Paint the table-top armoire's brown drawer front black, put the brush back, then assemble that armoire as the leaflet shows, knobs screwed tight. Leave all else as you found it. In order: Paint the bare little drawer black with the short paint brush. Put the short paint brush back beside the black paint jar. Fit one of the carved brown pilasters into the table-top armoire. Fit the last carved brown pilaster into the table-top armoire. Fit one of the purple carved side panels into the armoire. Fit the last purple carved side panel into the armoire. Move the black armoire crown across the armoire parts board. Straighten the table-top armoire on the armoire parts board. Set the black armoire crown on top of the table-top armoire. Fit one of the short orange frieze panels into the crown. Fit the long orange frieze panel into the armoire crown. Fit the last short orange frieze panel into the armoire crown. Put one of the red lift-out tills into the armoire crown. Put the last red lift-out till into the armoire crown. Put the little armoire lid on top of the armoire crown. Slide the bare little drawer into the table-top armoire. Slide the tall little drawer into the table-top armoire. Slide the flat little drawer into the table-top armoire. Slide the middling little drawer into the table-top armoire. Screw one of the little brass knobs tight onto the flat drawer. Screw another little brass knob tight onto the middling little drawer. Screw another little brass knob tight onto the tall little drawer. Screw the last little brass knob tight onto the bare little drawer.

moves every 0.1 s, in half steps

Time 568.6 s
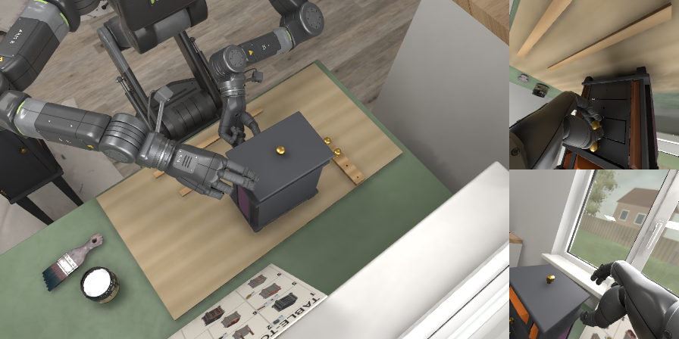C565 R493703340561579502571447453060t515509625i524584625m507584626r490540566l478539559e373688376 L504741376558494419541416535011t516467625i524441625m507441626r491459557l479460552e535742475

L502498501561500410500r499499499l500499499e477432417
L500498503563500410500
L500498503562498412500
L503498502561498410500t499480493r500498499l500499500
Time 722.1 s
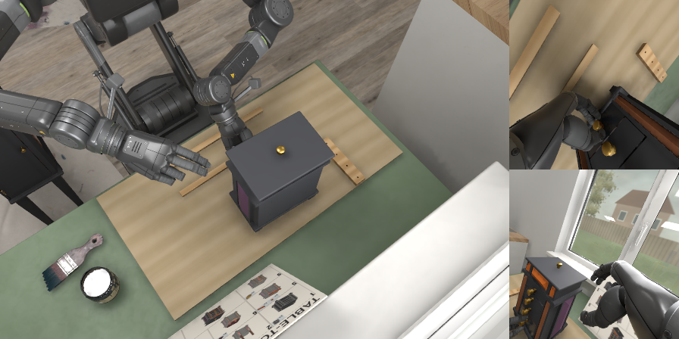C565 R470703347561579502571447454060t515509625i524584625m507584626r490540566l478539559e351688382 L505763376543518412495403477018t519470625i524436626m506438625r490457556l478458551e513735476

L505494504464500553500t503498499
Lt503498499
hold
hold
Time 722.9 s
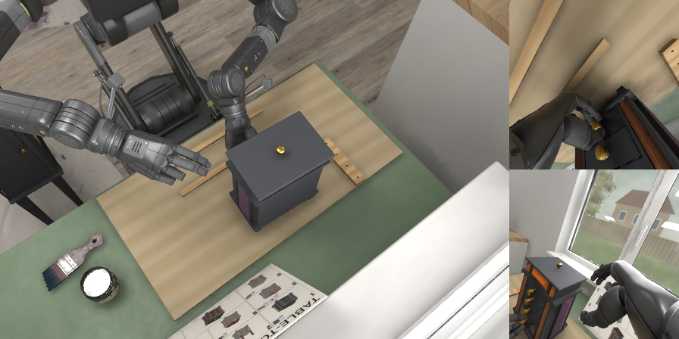C565 R470703347561579502571447454060t515509625i524584625m507584626r490540566l478539559e351688382 L505762376541516410511401487013t518468625i524441626m507440626r490460564l479461558e516739483

Li499507500m500499500
Lt499493498i499504499m499504498
Lt500484496i498505498m499507497r500500497l500499498
Lt502481495i498505497m499508497l501500497
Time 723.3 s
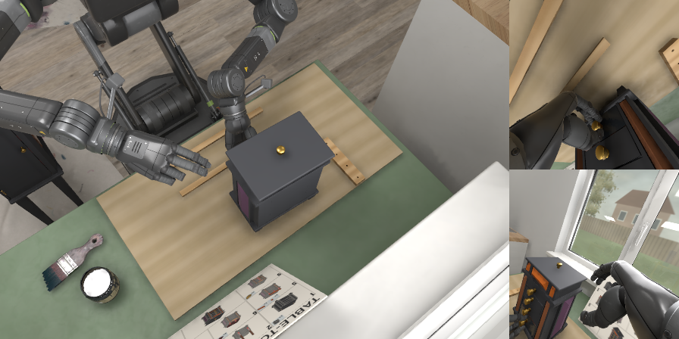C565 R470703347561579502571447453060t515509625i524584625m507584626r490540566l478539559e351688382 L505762376541516410511401488011t516468624i524442626m506441626r490460565l479461559e516739483

Lt502486496m500507497
L499496502509500484500t502488496r500500497l501499497
L500496500528500456500r500500497l501500497
L498496499541500436500
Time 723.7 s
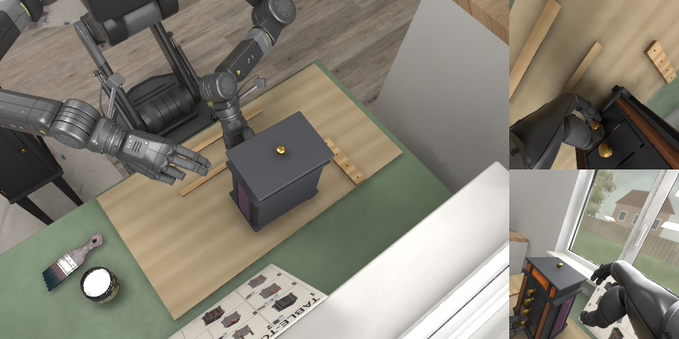C565 R470703347561579502571447454060t515509625i524584625m507584626r490540566l478539559e351688382 L505762376544518412491404475010t519467624i523441626m506441625r490460561l479461555e515736479

L498496499546500430500t499488496i499508497r500500497l500500498
L500496497548500426500t497487496i499509497m500507497l500500498
L501496498548500426500t494485495i499511496r500499497
L501496498538498441500i498511496l500499498
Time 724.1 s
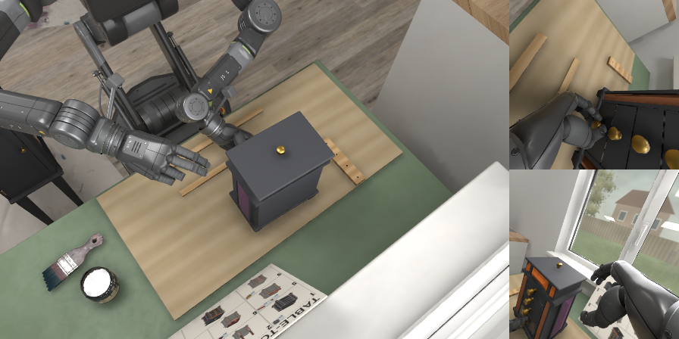C565 R470703347561579502571447453060t515509625i524584625m507584626r490540566l478539559e351688382 L505762375554521418447433448006t525464623i524441626m506444624r490460558l479461553e505729465

L503496500520498470500t490486496
Lt488488496r500499499
hold
Lt486488495i498512495r499499499l500499499
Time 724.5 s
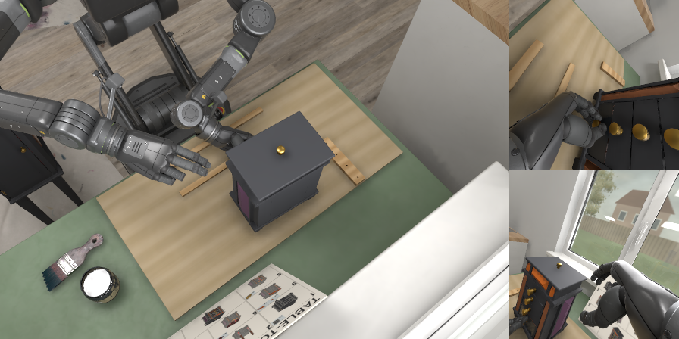C565 R470703347561579502571447454060t515509625i524584625m507584626r490540566l478539559e351688382 L505762375556521420443440444006t526463623i524441626m506445624r490459556l478459551e501727462

Lt491492497i498509497m500503499l500499500
Lt496497499i499503499m500501499r500499500
Lt500501500i500499500m500499500r501501501l500501501
Li500499500m500498500
Lt499502500i500498500m500497500
Lt499503501i500498500m500497500
Lt497508501i500493500m500493500r500500501l501500501
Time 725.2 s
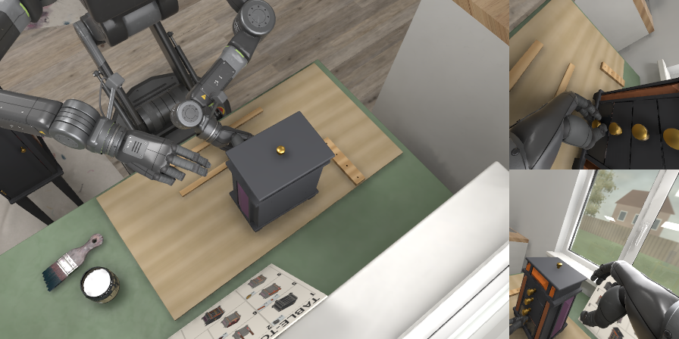C565 R470703347561579502571447454060t515509625i524584625m507584626r490540566l478539559e351688382 L505762375556521420442440444010t526464623i524438626m505441624r491460557l478460552e501727462

Lt492516501i500489499m501486500r499500503l501501502
Lt489521501m501484500r499501504l501501505
Lt487522501m501490501r499500506l500501504
Lt489519501m500497501
